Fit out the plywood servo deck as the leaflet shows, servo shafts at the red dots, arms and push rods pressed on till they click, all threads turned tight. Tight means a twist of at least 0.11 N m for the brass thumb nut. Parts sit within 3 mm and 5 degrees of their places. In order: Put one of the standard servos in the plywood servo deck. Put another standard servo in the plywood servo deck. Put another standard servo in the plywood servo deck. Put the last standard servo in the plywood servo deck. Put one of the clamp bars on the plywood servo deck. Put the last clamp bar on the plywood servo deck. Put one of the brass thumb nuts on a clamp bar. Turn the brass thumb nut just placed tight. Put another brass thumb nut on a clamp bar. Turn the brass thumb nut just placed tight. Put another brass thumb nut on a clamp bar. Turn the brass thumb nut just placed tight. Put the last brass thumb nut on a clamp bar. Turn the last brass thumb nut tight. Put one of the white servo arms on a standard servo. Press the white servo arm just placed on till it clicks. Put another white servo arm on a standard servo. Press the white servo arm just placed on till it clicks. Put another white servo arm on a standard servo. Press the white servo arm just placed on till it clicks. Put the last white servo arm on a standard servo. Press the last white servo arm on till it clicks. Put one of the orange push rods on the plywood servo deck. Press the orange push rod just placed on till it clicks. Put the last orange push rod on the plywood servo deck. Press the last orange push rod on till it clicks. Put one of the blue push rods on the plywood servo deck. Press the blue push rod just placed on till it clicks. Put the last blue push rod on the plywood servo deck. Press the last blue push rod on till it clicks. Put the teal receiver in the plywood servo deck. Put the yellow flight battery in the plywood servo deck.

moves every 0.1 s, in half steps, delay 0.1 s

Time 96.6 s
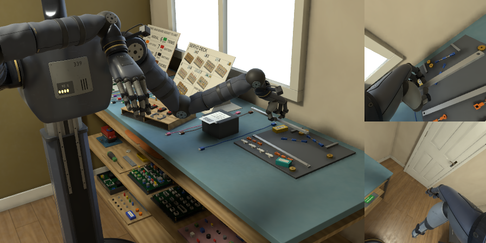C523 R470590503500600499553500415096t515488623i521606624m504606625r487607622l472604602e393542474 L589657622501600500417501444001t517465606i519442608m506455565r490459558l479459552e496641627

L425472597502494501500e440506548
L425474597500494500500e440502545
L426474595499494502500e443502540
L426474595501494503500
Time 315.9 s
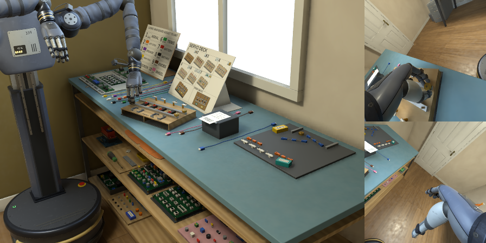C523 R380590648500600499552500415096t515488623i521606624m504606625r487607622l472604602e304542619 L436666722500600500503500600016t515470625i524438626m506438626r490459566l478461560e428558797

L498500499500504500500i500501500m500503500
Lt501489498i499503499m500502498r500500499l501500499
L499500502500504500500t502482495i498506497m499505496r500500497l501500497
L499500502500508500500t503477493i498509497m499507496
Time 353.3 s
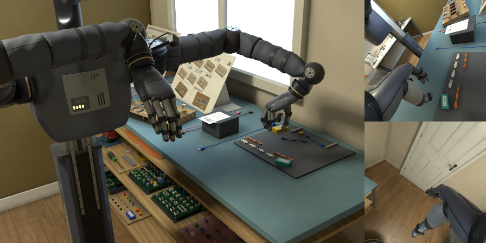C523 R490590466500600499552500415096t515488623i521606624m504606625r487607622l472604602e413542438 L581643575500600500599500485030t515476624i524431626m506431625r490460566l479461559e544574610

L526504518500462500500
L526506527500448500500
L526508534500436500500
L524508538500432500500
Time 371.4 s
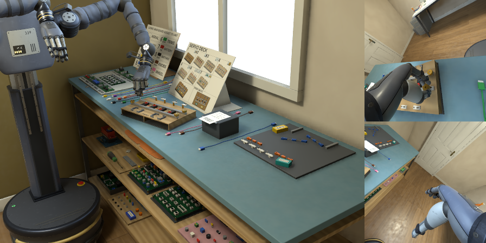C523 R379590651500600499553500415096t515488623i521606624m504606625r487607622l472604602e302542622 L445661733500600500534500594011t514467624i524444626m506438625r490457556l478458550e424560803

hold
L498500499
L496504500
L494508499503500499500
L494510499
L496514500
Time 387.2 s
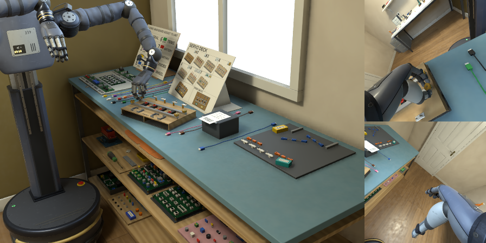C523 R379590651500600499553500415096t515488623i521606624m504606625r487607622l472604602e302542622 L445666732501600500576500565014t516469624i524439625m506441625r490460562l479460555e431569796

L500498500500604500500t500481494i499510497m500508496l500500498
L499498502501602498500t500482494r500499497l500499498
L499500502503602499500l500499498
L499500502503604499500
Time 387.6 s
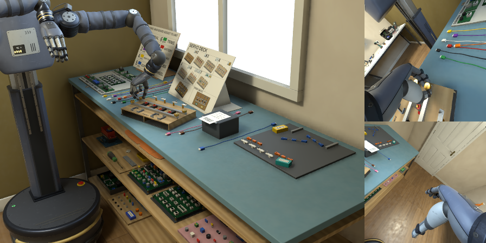C523 R379590650500600499553500415096t515488623i521606624m504606625r487607622l472604602e302542622 L445666732500600499600500493013t516468624i524439625m506441625r491460559l479459553e437579786

L500498500503604499500r499499499
L502498501500602500500
L502498501500602500500
L502498501501602498500r500499499e506502487
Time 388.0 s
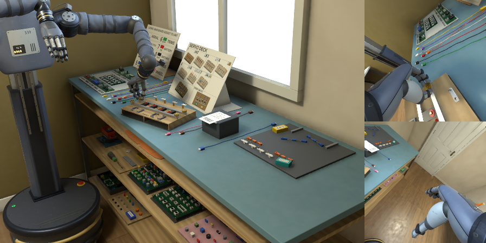C523 R379590650500600499553500415096t515488623i521606624m504606625r487607622l472604602e302542622 L444666732500600499567500426013t515468624i524439625m506440625r490458557l479459551e440586779

L502498501501602498500
L502498501501602498500
L502500501500602500500
L502498501500602500500
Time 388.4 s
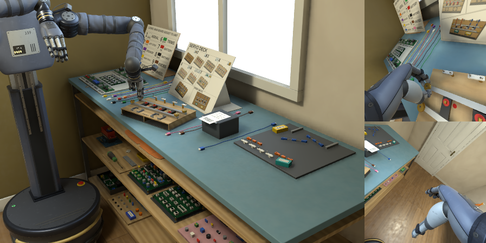C523 R379590650500600499553500415096t515488623i521606624m504606625r487607622l472604602e302542622 L444666732500600500497500400013t515468624i524440625m506440625r490458556l478459551e440586777

L503498499500602500500
L503498499498604499500
L503498499498604499500
L503498499498604499500t503482494i498508497
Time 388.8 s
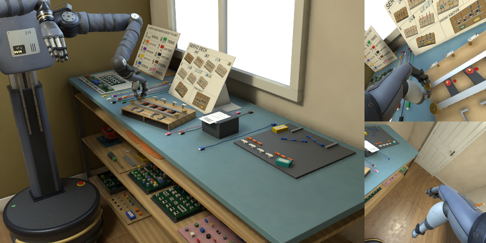C523 R379590651500600499553500415096t515488623i521606624m504606625r487607622l472604602e302542622 L444666732499600500428499430013t514469624i524440625m506441625r490458556l478459551e438582784

L501498498498598499500
L501498498498574499500
L501498498500546500500
L499498497500522500500
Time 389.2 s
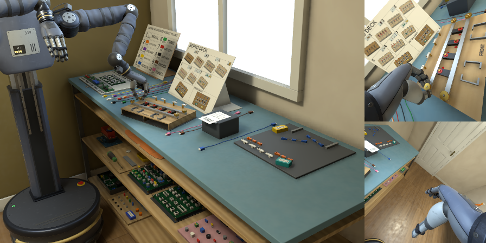C523 R379590651500600499553500415096t515488623i521606624m504606625r487607622l472604602e302542622 L444666732499600500400499491013t515469624i524440625m506441624r490458556l478459551e432571794

hold
hold
hold
Lt501491498i499505499m500504499
L499496497498494499500t500501500i500501500m500501500
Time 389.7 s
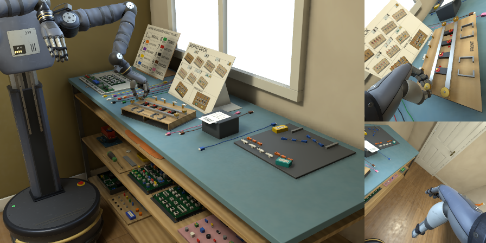C523 R379590651500600499553500415096t515488623i521606624m504606625r487607622l472604602e302542622 L444666732500600500400499501013t515469624i524440625m506441624r490458556l478459551e431569796

L499496497498484499500t500502500i500499500m500499500
L499498497500470500500t500502500i500497500m500497500
L498500499500440500500t500503499i500496499m500496499
L498500499500410500500t500503500i500495500
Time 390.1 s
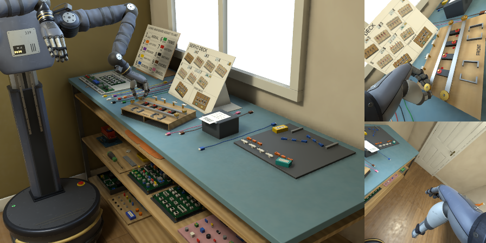C523 R379590651500600499553500415096t515488623i521606624m504606625r487607622l472604602e302542622 L445666732500600500401500485018t515472624i524438625m506439625r490458556l478459551e432571794

L499500497502398501500t500502500i500497500m500498500
L499500497502396501500m500499500
L500500500502396501500
L499500502502396501500i500499500m500498500r500500501l500500501e517522457
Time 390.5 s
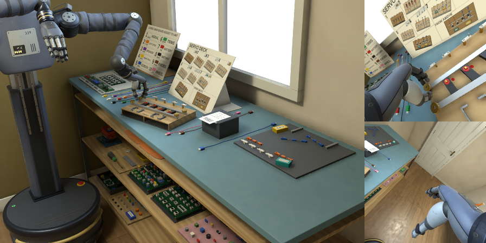C523 R379590650500600499553500415096t515488623i521606624m504606625r487607622l472604602e302542622 L445666731500600499436499423024t515474624i524434625m506436625r490458556l478459551e438582784

L497500501502396501500r500502502l500501502
L498498499500396500500m500498500r500501504l500501504
L500500500500396500500
L502500501502398501500m500499500r500500503l500501503
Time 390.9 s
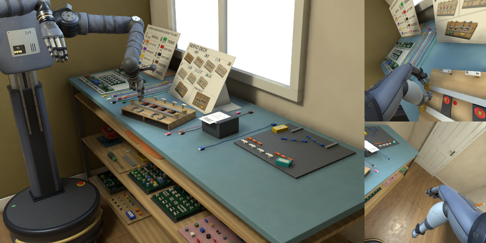C523 R379590650500600499553500415096t515488623i521606624m504606625r487607622l472604602e302542622 L445666732501600499508499400025t515474624i524433625m506434625r490459559l478460554e440586777

L500500500499400502500t500499500i500499500l500500503
L500500500499400502500m500499501r500500502l500500502
L501498503500398500500r500500502
L501498503500398500500r500500502l501500502
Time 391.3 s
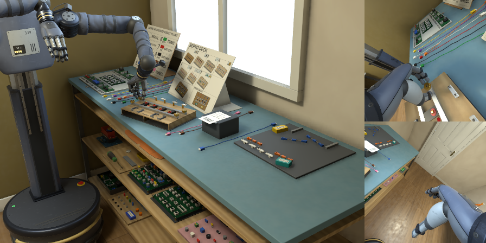C523 R379590651500600499553500415096t515488623i521606624m504606625r487607622l472604602e302542622 L445666731500600500574500433026t515474624i524433625m506433625r490459562l478460557e440585778

L499500502500398500500r500500502
L499500502498398499500r500500502
L499500502498400499500r500500502l500501501
L499498502498400499500
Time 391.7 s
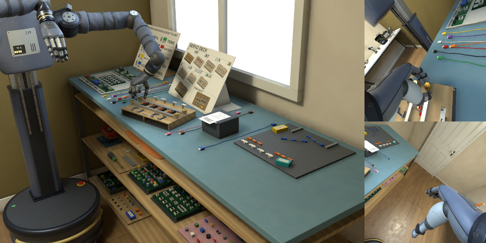C523 R379590650500600499553500415096t515488623i521606624m504606625r487607622l472604602e302542622 L445666732500600501600499503026t515474624i524432625m506433626r490459564l479460559e437580786

L499498502498398499500r500501501
L498500503498398499500e465448549
L498500503498398499500
L496500502498404499500
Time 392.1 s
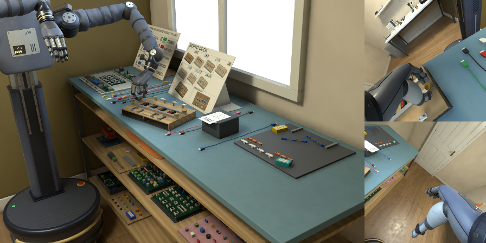C523 R379590651500600500553500415096t515488623i521606624m504606625r487607622l472604602e302542622 L445666732500600501571499571026t515473624i524432625m506433626r490460566l478461559e431569795

L496500502500428500500
L496502500498454499500
L498502499498478499500
hold
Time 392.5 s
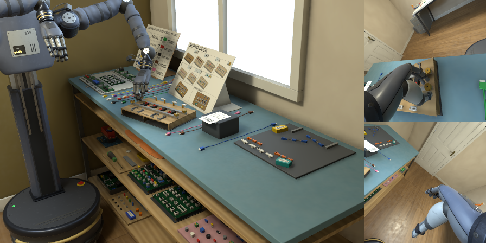C523 R379590651500600499553500415096t515488623i521606624m504606625r487607622l472604602e302542622 L445666732500600500530500595026t515473624i524432625m506433626r490460566l478461559e426562800

hold
hold
L497500501500502500500t500496500i500504500m500505500
L498500499500504500500t500495500m500506500
Li500505500m500506500
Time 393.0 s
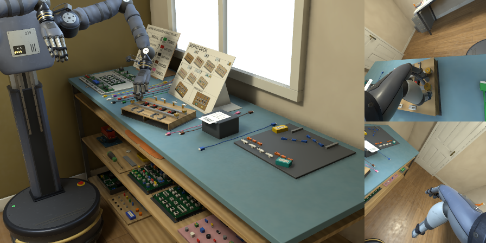C523 R379590651500600499553500415096t515488623i521606624m504606625r487607622l472604602e302542622 L445666732500600500530500595022t515472624i524434625m506435626r490460566l478461559e426562801

L500500500500504500500t500496500i500505500m500506500
Lt500501500i500505500m500506500
L500500500500504500500i500503500m500501499
L500500500t500492498i499502499m500503498
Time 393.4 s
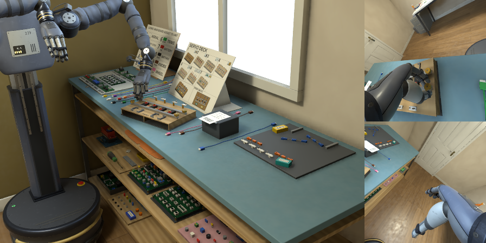C523 R379590651500600499553500415096t515488623i521606624m504606625r487607622l472604602e302542622 L445666732500600500532500595016t515471625i524439626m506440626r490460566l478461559e426562801

L499500502500504500500t501484495i499504498m500505496r500500497l501500497
L499500502500510500500t502479493i498507497m500508496
L500498500500522500500t501484495i499507498m500507497r500500497
L498498499500554500500m499508497r500500497l501499497
